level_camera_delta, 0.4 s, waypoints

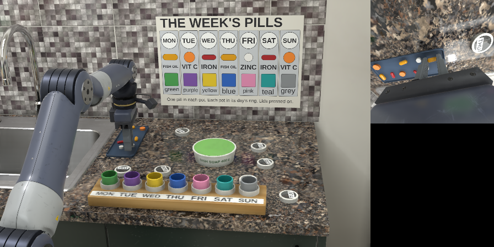R -194 648 1407, 0 100 1, -6 1 -100, 23. Base. Camera 1535, -2 39 92, 100 4 0

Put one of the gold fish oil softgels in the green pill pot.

R493446418500500500477 B500500500
